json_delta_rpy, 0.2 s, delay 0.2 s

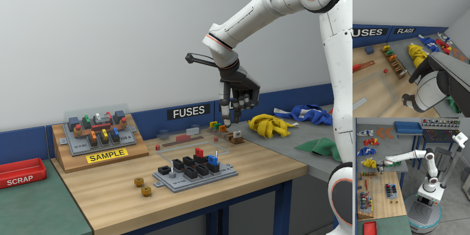R 271 -585 109, 1 1 -100, -47 -88 -2, 21, tips 21 37 176, 21 96 178, 9 62 104, -14 57 94, -31 56 84. Base. Camera 310 536 415, 12 -96 -26, -99 -12 -2

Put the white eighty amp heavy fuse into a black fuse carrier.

{"arm": {"position": {"x": -7.8, "y": -27.9, "z": -17.7}, "rotation": {"roll": -0.4, "pitch": -0.1, "yaw": -8.6}, "grip": 0.15}}
